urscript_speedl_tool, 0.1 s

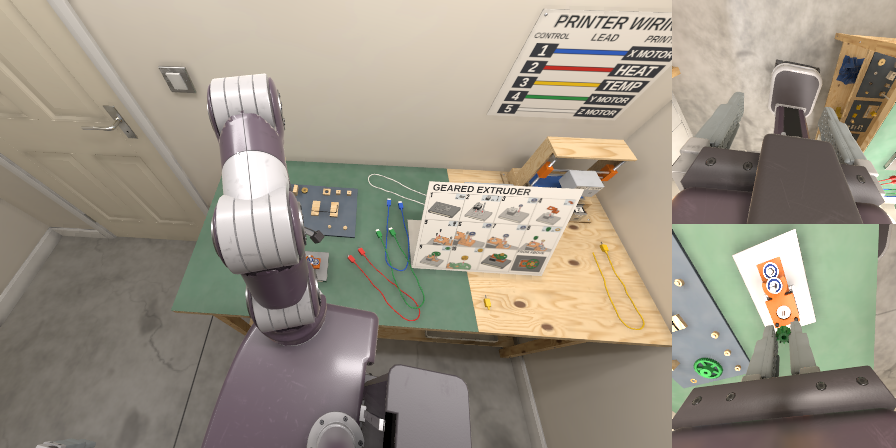R -126 727 363, 0 100 -1, -20 -1 -98, 18. L -466 631 -131, 0 100 0, 18 0 98, 94. Base. Head -79 58. Camera 1703, 0 85 53, 100 0 0

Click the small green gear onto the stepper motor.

speedl(in_tool([0.002, 0.000, 0.009, -0.02, -0.03, 0.00]), a=5) # right
rq_move(255) # right
speedl(in_tool([0.000, 0.000, 0.000, 0.00, 0.00, 0.00]), a=5) # left
rq_move(0) # left
set_base([0.000, 0.000, 0.00])
set_head([0.00, 0.00])
